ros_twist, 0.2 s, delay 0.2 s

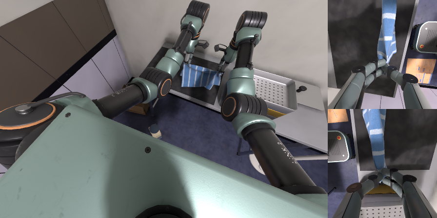R 666 -94 980, 7 0 -100, 100 0 7, 0, tips 0 -6 145, 12 5 146, -12 7 146. L 666 98 981, 8 0 -100, -100 0 -8, 0, tips 0 7 146, 12 0 146, -12 -3 146. Base. Camera 113 24 1426, 42 17 -89, 37 -93 0

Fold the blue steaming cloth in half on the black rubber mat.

right_twist: {linear: {x: -0.017, y: 0.004, z: 0.012}, angular: {x: 0.00, y: -0.01, z: 0.00}}
right_gripper: {position: 0.000}
right_thumb: {thumb_x: 0.000, thumb_y: 0.000, thumb_z: 0.000}
right_index: {index_x: 0.000, index_y: 0.000, index_z: 0.000}
right_middle: {middle_x: 0.000, middle_y: 0.000, middle_z: 0.000}
left_twist: {linear: {x: -0.017, y: 0.004, z: 0.011}, angular: {x: 0.00, y: 0.00, z: 0.00}}
left_gripper: {position: 0.000}
left_thumb: {thumb_x: 0.000, thumb_y: 0.000, thumb_z: 0.000}
left_index: {index_x: 0.000, index_y: 0.000, index_z: 0.000}
left_middle: {middle_x: 0.000, middle_y: 0.000, middle_z: 0.000}
cmd_vel: {linear: {x: -0.004, y: 0.001}, angular: {z: 0.00}}
